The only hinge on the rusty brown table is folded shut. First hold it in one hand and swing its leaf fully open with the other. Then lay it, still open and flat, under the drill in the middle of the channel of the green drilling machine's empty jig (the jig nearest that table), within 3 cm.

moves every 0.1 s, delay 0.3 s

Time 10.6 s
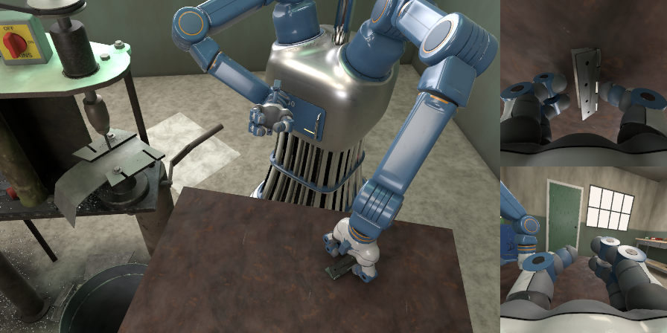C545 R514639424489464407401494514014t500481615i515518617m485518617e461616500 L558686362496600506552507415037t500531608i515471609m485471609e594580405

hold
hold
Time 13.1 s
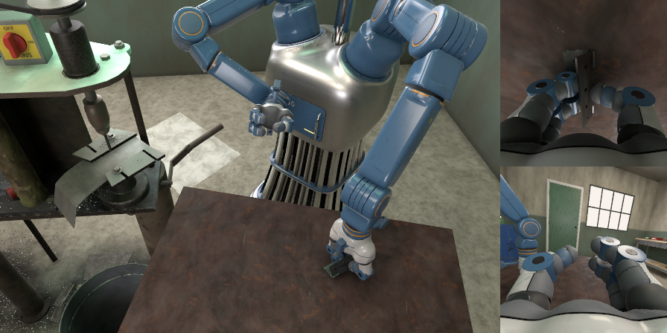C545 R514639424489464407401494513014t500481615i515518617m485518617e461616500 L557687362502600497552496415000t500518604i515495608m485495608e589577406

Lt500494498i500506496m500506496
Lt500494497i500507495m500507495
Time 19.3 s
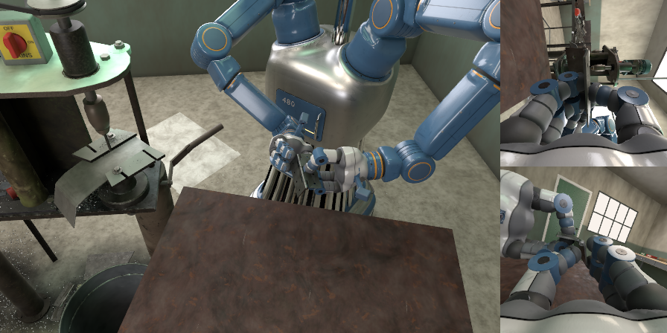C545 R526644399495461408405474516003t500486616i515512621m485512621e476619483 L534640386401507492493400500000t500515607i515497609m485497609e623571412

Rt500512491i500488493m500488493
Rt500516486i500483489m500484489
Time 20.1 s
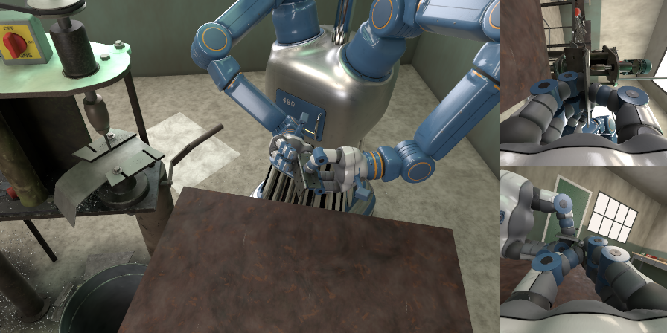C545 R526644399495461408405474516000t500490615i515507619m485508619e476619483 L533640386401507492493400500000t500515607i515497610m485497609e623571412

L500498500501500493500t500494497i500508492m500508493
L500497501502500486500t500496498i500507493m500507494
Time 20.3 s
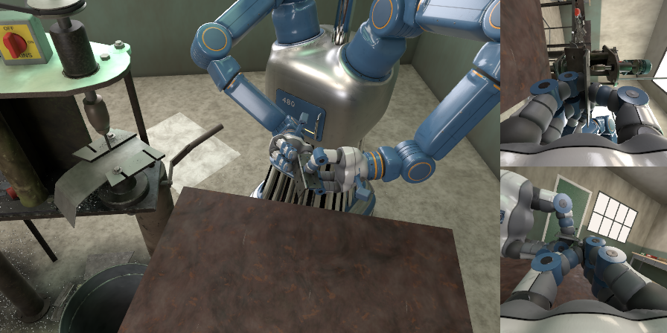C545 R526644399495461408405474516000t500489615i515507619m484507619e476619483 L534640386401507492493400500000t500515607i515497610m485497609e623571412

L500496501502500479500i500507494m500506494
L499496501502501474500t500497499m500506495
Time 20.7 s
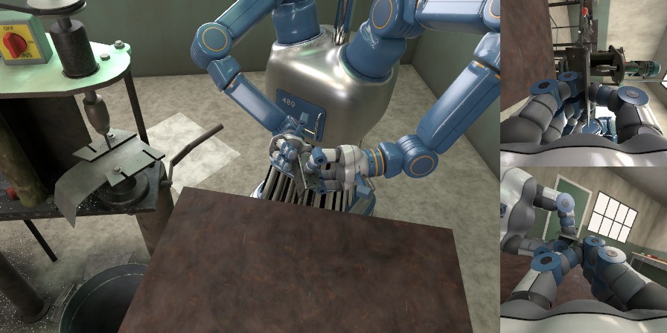C545 R526644399495461408405474516000t500489615i515507619m484506619e476619483 L534640386402517492483402498000t500515607i515497610m485497610e622565414

L498496501502500471500
L497496501502500471500
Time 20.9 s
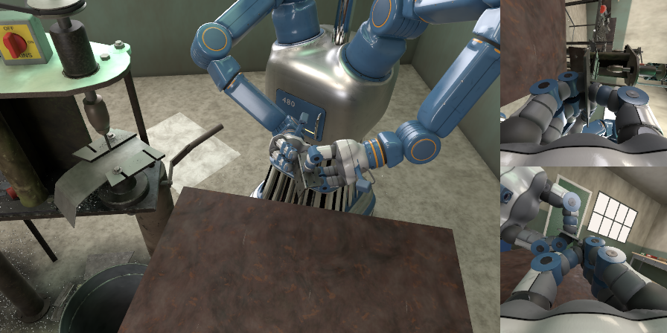C545 R526644399495461408405474516000t500489615i515507619m484506619e476619483 L534639386407536493464407497000t500516607i515496610m485496610e618556418

L497496500502500472500m500505495
L497496500502500473500i500505495
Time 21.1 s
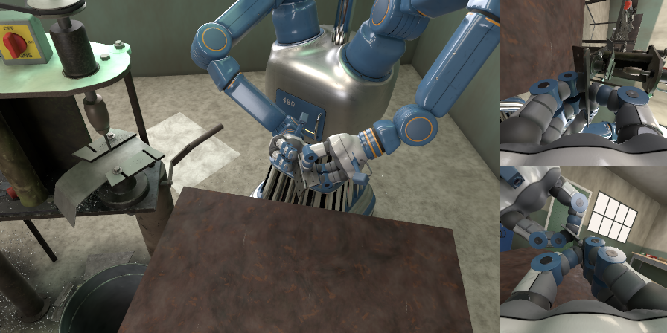C545 R526644399495461408405474516000t500489615i515507619m484506619e476619483 L534639386414550494450414497000t500516607i515496610m485496610e612547423

L496497500502500472500e450487518
L496498500502500471500
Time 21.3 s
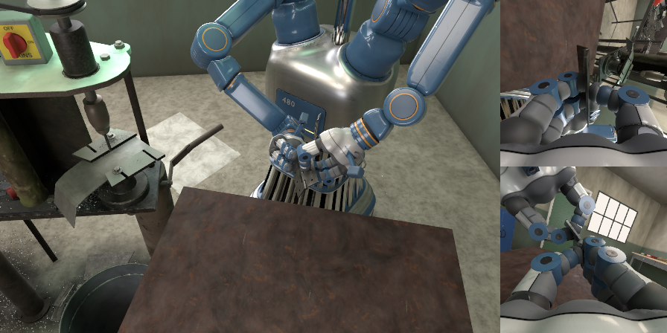C545 R526644399495461408405474516000t500489615i515507619m484506619e476619483 L533638386430572495429430495000t500516607i515496610m485496610e605540428

L498498500501500475500
L498498500501500480500
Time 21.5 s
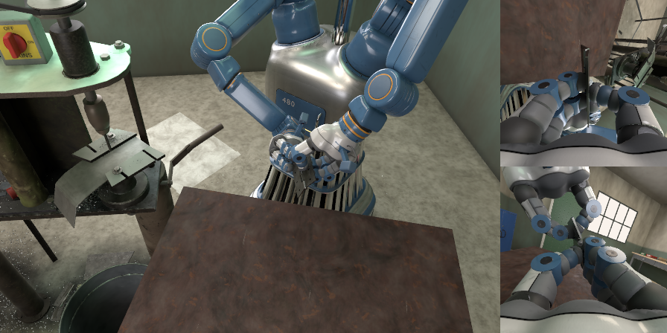C545 R526644399495461408405474516000t500489615i515507619m484506619e476619483 L532637386446584496416445495000t500516607i515496610m485496609e595536432

L499499500501500485500
L499500500500500490500
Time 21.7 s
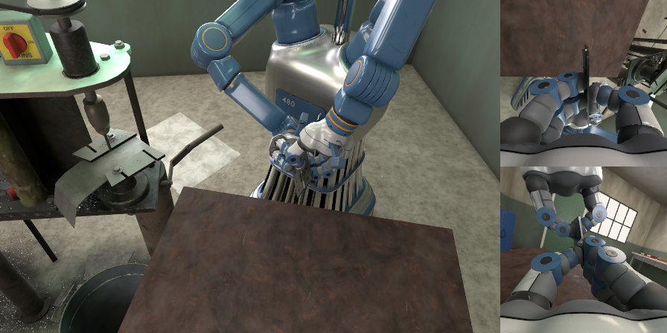C545 R526644399495461408405474516000t500489615i515507619m484506619e476619483 L532636386464593497407464494000t500516607i515496609m485496609e584534436

L500500500500500494500
Rt500517487m501486491
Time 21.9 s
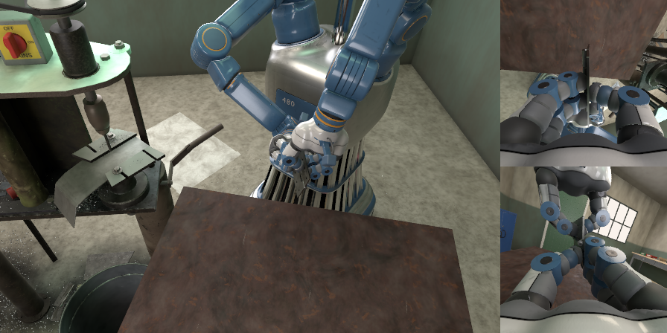C545 R526644399495461408405474516000t500489615i515507619m484506619e476619483 L531635386478598497403478494000t500516607i515496609m485496609e576534438

hold
hold
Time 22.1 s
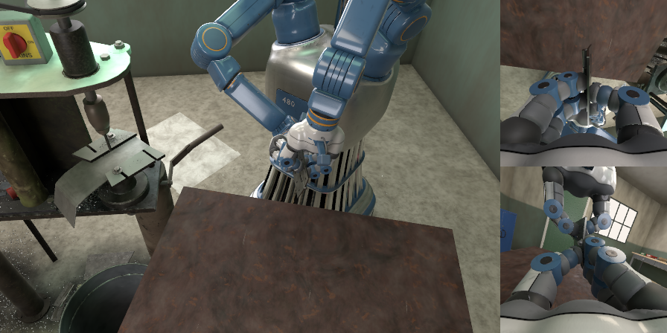C545 R526644399495461408405474516000t500489615i515507619m484506619e476619483 L531635386486599497401486494000t500516607i515496609m485496609e572535440

L500500501t500498500i500504497m500504497
Lt500499500i500502499m500502499
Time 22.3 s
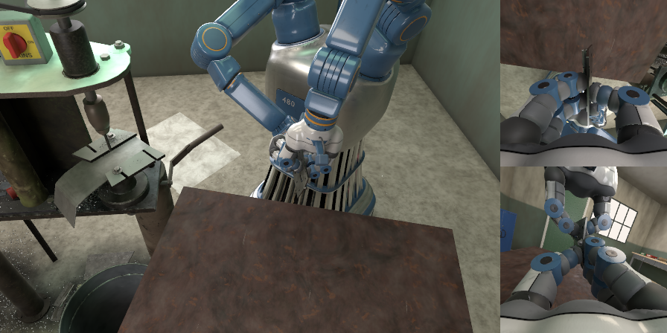C545 R526644399495461408405474516000t500489615i515506619m484506619e476619483 L531635386488599498401488494000t500516607i515496609m485496609e571535440

Lt500501500i500499500m500499500
Rm502487492 Li500499500m500499500
Lt500502499i500499500m500498500
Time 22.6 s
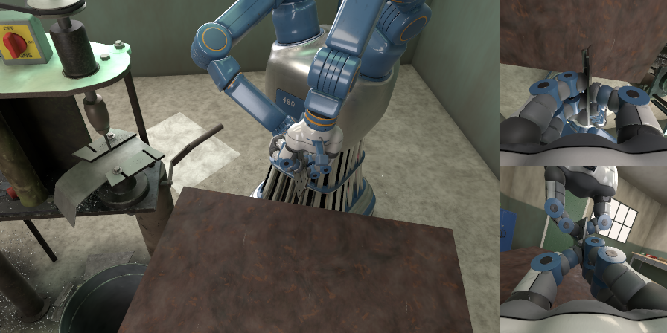C545 R526644399495461408405474516000t500489615i515507619m484506619e476619483 L531635386488599498401488494000t500516607i515496609m485496609e571536440

Lt500503500i500498501m500498501
Lt500506500i500495501m500495500
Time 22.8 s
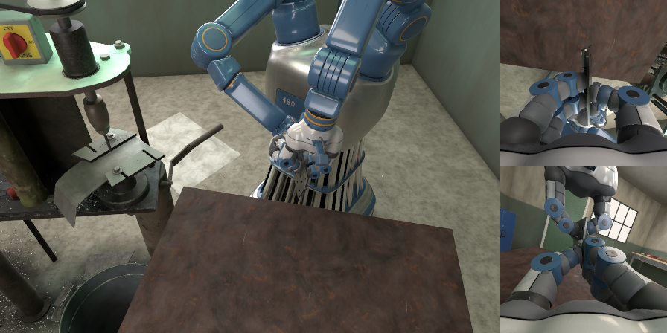C545 R526644399495461408405474516000t500489615i515507619m484506619e476619483 L531635386488599498401488494000t500517608i515496610m485496610e571535440

Lt500508500i500483500m500485501
Lt500505501i500482500
Lt500501500i500489498m500490499
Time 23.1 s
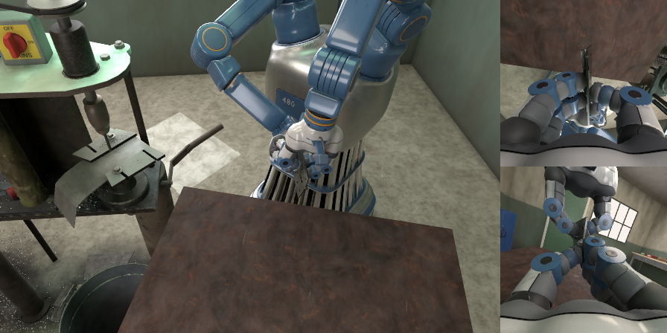C545 R526644399495461408405474516000t500489615i515507619m484506619e476619483 L531635386488599498401488494002t500518607i515494610m485494610e571535440

Lt500498500i500496499
L501498500t500497500
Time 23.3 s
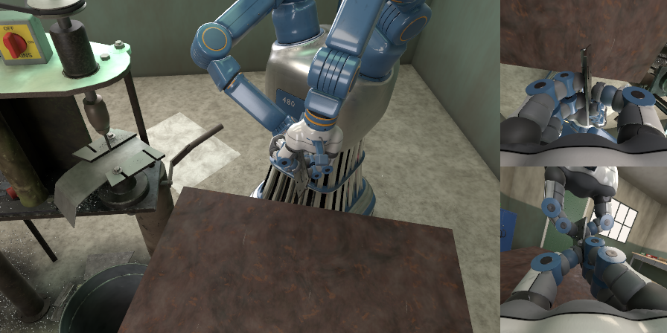C545 R526644399495461408405474516000t500489615i515506619m485506619e476619483 L531636386488599498401488494009t500522607i515490611m485490610e571535440

L501497500
L503493500
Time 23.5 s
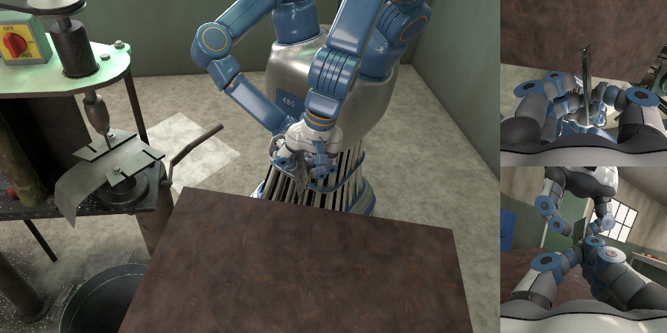C545 R526644399495461408405474516000t500489615i515506619m485506619e476619483 L531636386488599498401488494020t500524608i515480610m485482610e571535440

L505488501
Rm500488493 L507482501
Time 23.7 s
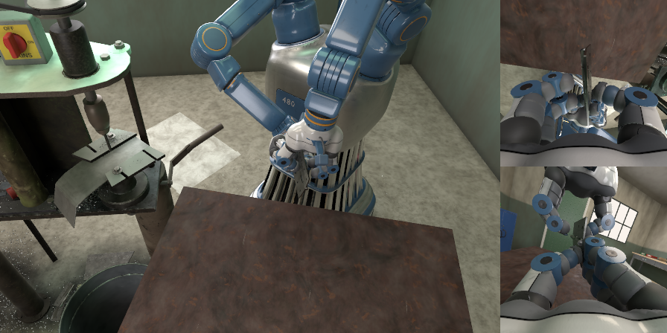C545 R526644399495461408405474516000t500489615i515507619m485506619e476619483 L531636386488599498401488494020t500523608i515480609m485481609e571535440

L508477501
L508477501
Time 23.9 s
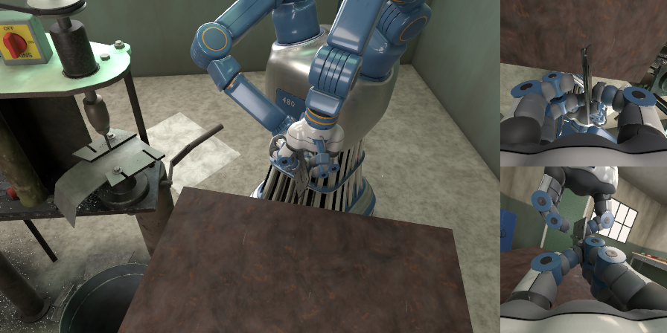C545 R526644399495461408405474516000t500489615i515507619m485506619e476619483 L531634386488599498401488494019t500522608i515480609m485480609e571535440

L508479501
L505486501
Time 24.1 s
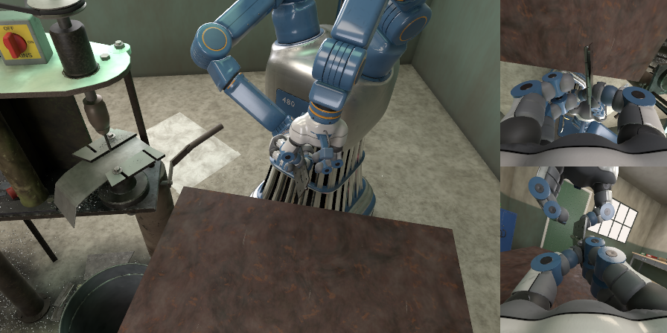C545 R526644399495461408405474516000t500489615i515507619m485506619e476619483 L532632386488599498401488494019t500522608i515480609m485480609e573533442

hold
hold
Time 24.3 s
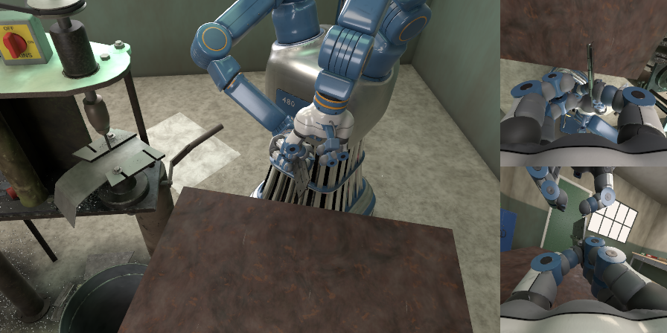C545 R526644399495461408405474516000t500489615i515506619m485506619e476619483 L535625386488599498401488494019t500521608i515480609m485480609e576531443

hold
R502500502504493495500
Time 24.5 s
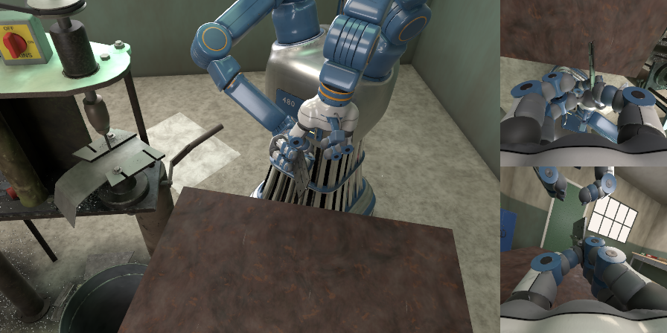C545 R526644399495461408405474516000t500489615i515506619m485507619e476619483 L536622386488599498401488494019t500521608i515480609m485480609e578530445

R505500503508485490500
R506500505512478486500e479480515
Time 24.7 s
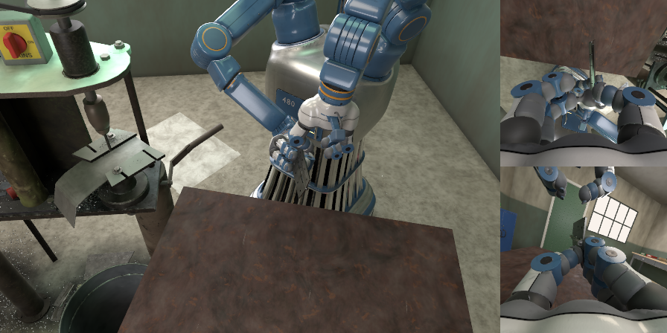C545 R526644399495461408405474516000t500489615i515506619m485507619e476619483 L536622386488599498401488494019t500521608i515480609m485480609e578530445

R508500506514474483500
R507500507516473482500
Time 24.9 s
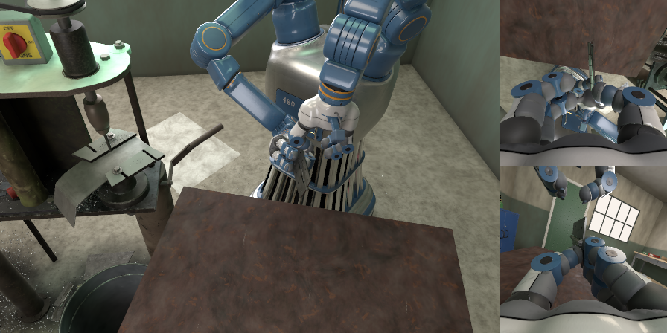C545 R527644399498463407404476511000t500489615i515506619m485507619e475618483 L536622386488599498401488494019t500521608i515480609m485480609e578530445

R507501507517473482500
R505500507520475482500
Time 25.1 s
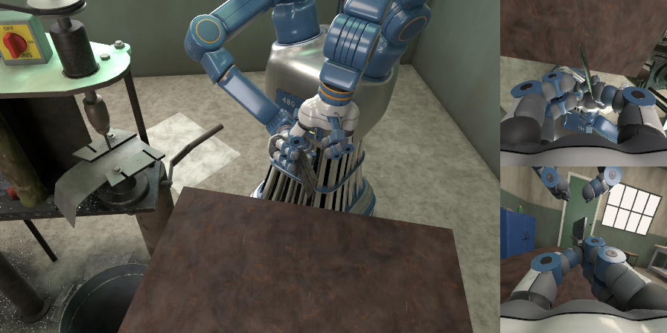C545 R528644400510471405401486494000t500489615i515506619m485507619e471614486 L536622386488599498401488494019t500521608i515480609m485480609e578530445

R503500508523477483500
R501499510526481484500
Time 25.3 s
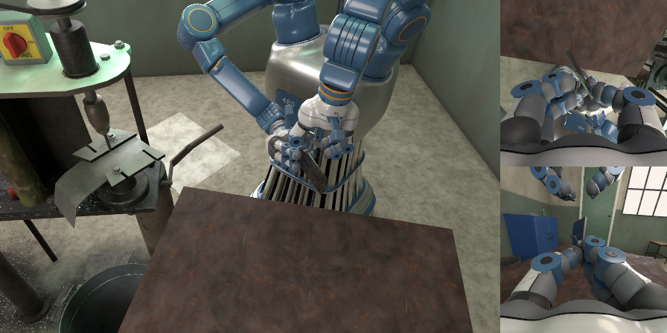C545 R530644402526480405404502474000t500489615i515506619m485507619e467608490 L536622386488599498401488494019t500521608i515480609m485480609e578530445

R499499511529484486500
R497499511530488489500
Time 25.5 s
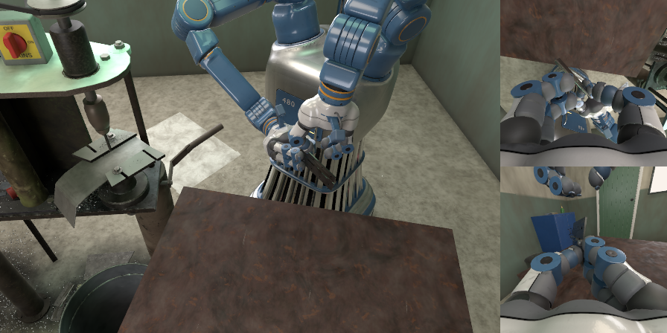C545 R531645403541489410412520457000t500489615i515506619m485507619e464603493 L536622386488599498401488494019t500521608i515480609m485480609e578530445

R495499511530492492500
R493498511531495494500
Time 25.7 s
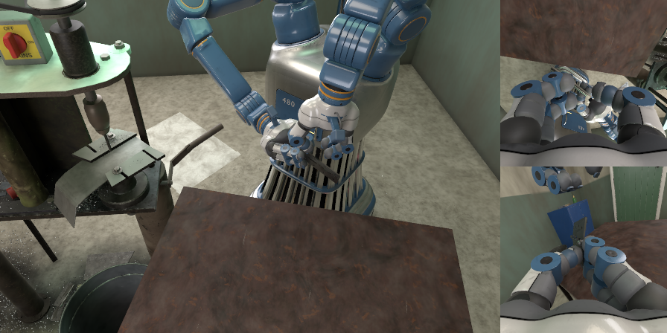C545 R531645405554500416422539451000t500489615i515506619m485507619e462596496 L536622386488599498401488494019t500521608i515480609m485480609e578530445

R490498511532499495500e524442493
R486498512534503497500e538433488
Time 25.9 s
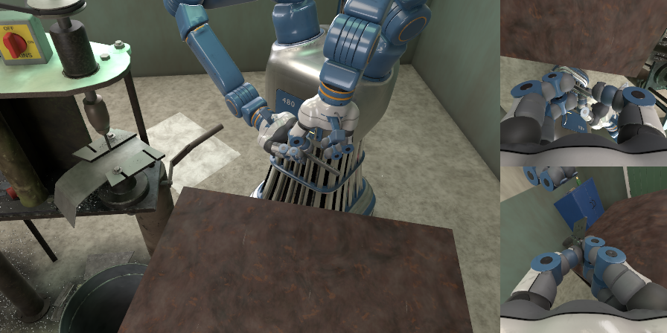C545 R531645407560510421429552452000t500489615i515506619m485507619e461589498 L536622386488599498401488494019t500521608i515480609m485480609e578530445

R483496512535508499500e544437491
R478496511534513501500e546446494
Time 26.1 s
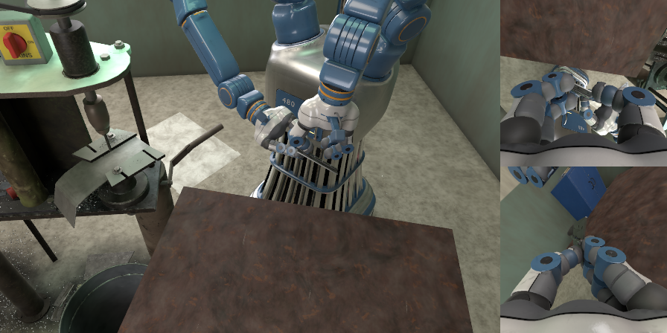C545 R529644410566527430435568466000t500489615i515506619m485507619e463580499 L536622386488599498401488494019t500521608i515480609m485480609e578530445

R475496511532518504500
R473495510529522506500
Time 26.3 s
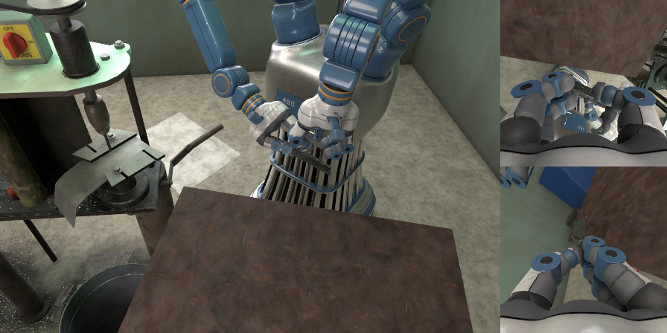C545 R526644413566542438436576485000t500489615i515506619m485507619e470565496 L536622386488599498401488494019t500521608i515480609m485480609e578530445

R470495509526525507500
R468495508522529507500
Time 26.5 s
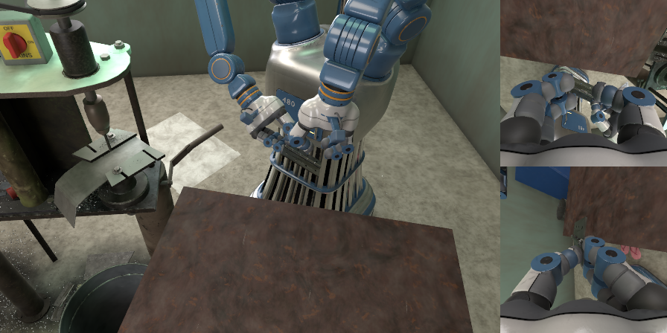C545 R521643415560558445436576510000t500489615i515506619m485507619e480553495 L536622386488599498401488494019t500521608i515480609m485480609e578530445

R466494506517532508500
R466495506512533510500
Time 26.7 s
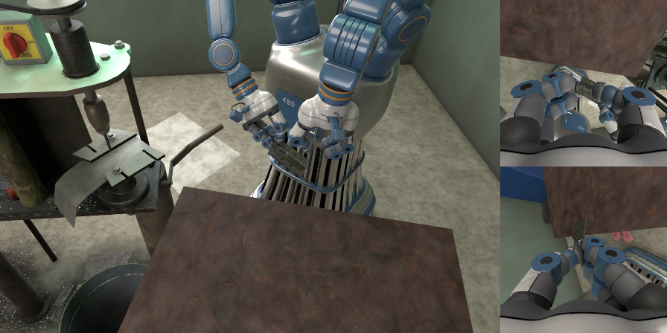C545 R515642417548572450436568536000t500489615i515506619m485507619e490544495 L536622386488599498401488494019t500521608i515480609m485480609e578530445

R466495505508534511500
R465495504504535511500
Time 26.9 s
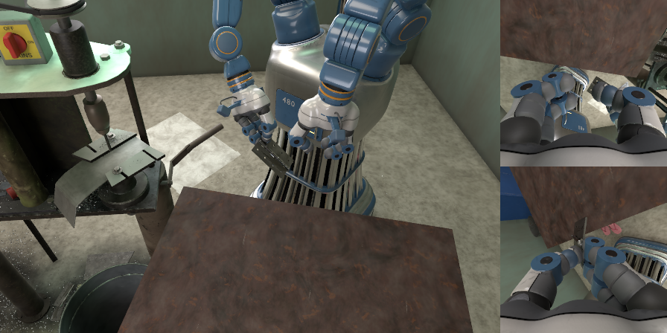C545 R508641419534582454443557560000t500489615i515506619m485507619e500539494 L536622386488599498401488494019t500521608i515480609m485480609e578530445

R465497503499536510500
R466497503495536510500
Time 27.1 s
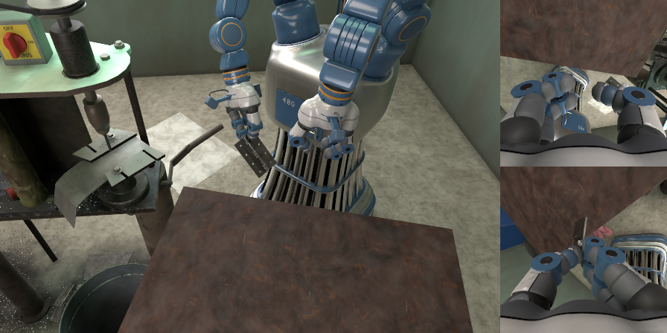C545 R500640420517588456456547577000t500489615i515506619m485507619e510535494 L536622386488599498401488494019t500521608i515480609m485480609e578530445

R467498503491535510500
R468499502486533509500
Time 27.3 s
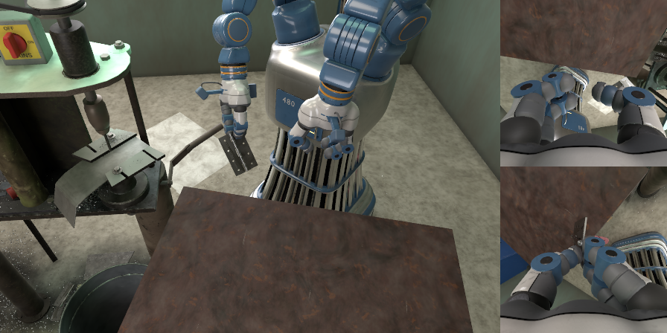C545 R494639421503590457470542585000t500489615i515506619m485507619e519534492 L536622386488599498401488494019t500521608i515480609m485480609e578530445

R469501502483531509500
R469502504481530509500
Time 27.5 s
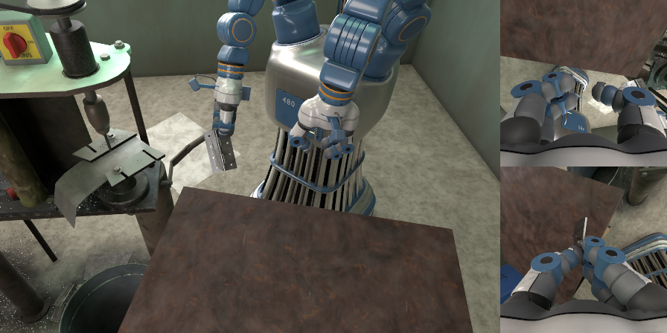C545 R485638422480588457495543590000t500489615i515506619m485507619e527535490 L536622386488599498401488494019t500521608i515480609m485480609e578530445

R470501503479529509500
R469501504478528509500e486517485
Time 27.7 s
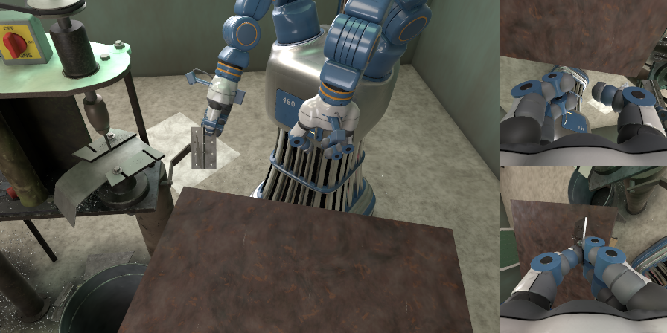C545 R478637422464581455514553584000t500489615i515506619m485507619e528536489 L536622386488599498401488494019t500521608i515480609m485480609e578530445

R466503509478527509500e493521480
R466505515482522507500e491519484
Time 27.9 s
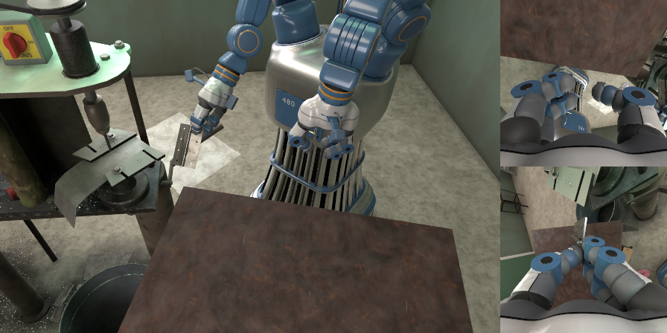C545 R471638422448572454528565571000t500489615i515506619m485507619e521537489 L536622386488599498401488494019t500521608i515480609m485480609e578530445

R470506520490512504500e487512493
R478506520496504502500e484505500
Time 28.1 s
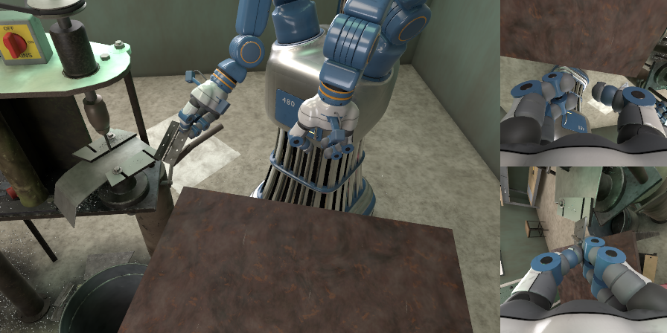C545 R465638423434561456536577552000t500489615i515506619m485507619e517540486 L536622386488599498401488494019t500521608i515480609m485480609e578530445

R486505516t500518486i500487492m499487492e484502503
R492503509e488501504
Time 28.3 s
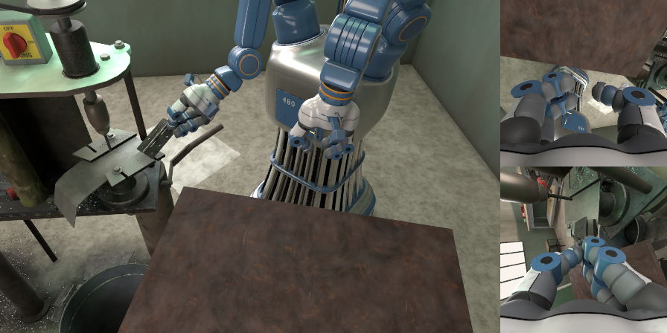C545 R457639426424551461539585534000t500489615i515506619m485507619e515544482 L536622386488599498401488494019t500521608i515480609m485480609e578530445

R497501504e494500502
hold
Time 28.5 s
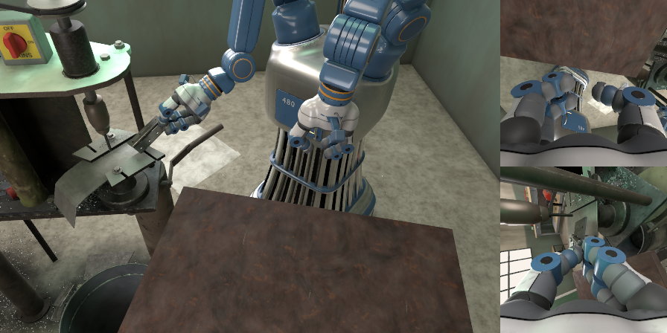C545 R452641431421549462539587530000t500489615i515506619m485507619e511545482 L536622386488599498401488494019t500521608i515480609m485480609e578530445

hold
hold
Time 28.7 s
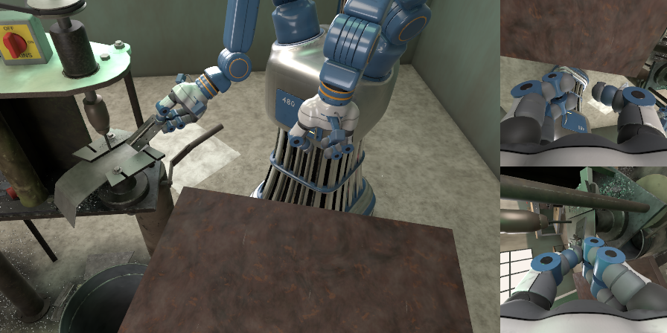C545 R450642433421548462539587530000t500489615i515506619m485506619e509546483 L536622386488599498401488494019t500521608i515480609m485480609e578530445

R495502499493500499500e485504504
R490505497486501497500e469508507
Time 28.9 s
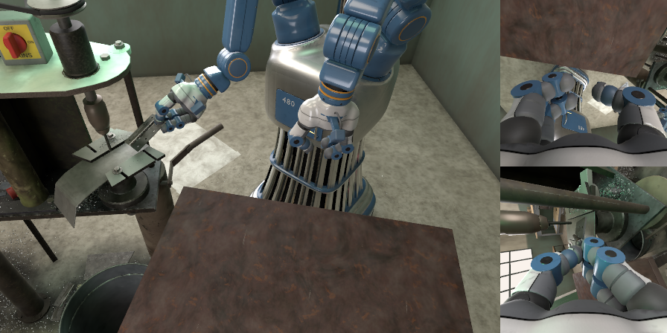C545 R450642433421548462539587530000t500489615i515506619m485506619e508545483 L536622386488599498401488494019t500521608i515480609m485480609e578530445

R488508497484501496500e462512508 L500499500
R488508496485501497500e459515510
